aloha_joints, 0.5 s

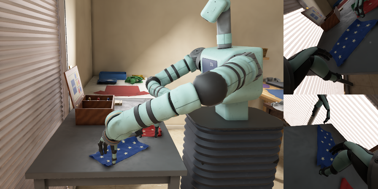R joints 67 19 -80 112 52 -112 134, 399 72 57, 8 10 -99, 99 13 9, 60, tips 13 3 105, 18 76 105, 4 76 105. L joints 74 66 -89 78 -51 39 108, 566 258 57, -1 -11 -99, -53 85 -9, 60, tips 13 -4 104, 18 -76 106, 3 -76 105. Torso joints 216. Base. Camera 520 1014 478, -9 -97 -24, -100 8 3
[1.294, 1.157, -1.548, 1.362, -0.897, 0.676, 1.878, 0.74, 0.013, -0.004, 0.104, 0.018, -0.076, 0.106, 0.003, -0.076, 0.105, 1.174, 0.339, -1.404, 1.953, 0.915, -1.959, 2.339, 0.74, 0.013, 0.003, 0.105, 0.018, 0.076, 0.105, 0.004, 0.076, 0.105, 0.216, 0.000, 0.000, 0.000]

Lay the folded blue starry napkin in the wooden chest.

[1.588, 1.243, -1.932, 1.661, -1.010, 0.191, 2.654, 0.77, 0.013, -0.003, 0.104, 0.018, -0.077, 0.106, 0.004, -0.076, 0.105, 1.257, 0.494, -1.362, 2.019, 0.935, -1.665, 2.062, 0.76, 0.013, 0.002, 0.105, 0.018, 0.076, 0.105, 0.004, 0.076, 0.105, 0.217, 0.000, 0.000, 0.000]
